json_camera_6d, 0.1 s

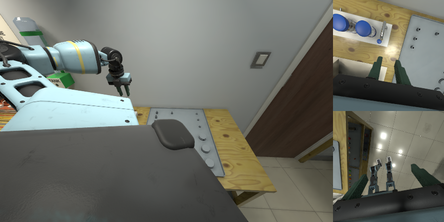R 293 289 57, 0 77 64, 41 58 -71, 110. L -245 -101 651, 1 68 73, 100 3 -4, 32. Base. Head 66 39. Camera 608, 0 -77 -63
{"right": {"position": [0.293, 0.289, 0.057], "rotation": [0.913, -0.261, 0.312, 0.407, 0.580, -0.706], "gripper": 0.110}, "left": {"position": [-0.245, -0.101, 0.651], "rotation": [0.047, -0.728, 0.684, 0.999, 0.029, -0.038], "gripper": 0.032}, "base": [0.000, 0.000, 0.000], "head": [1.151, 0.686]}

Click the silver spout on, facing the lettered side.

{"done": true}
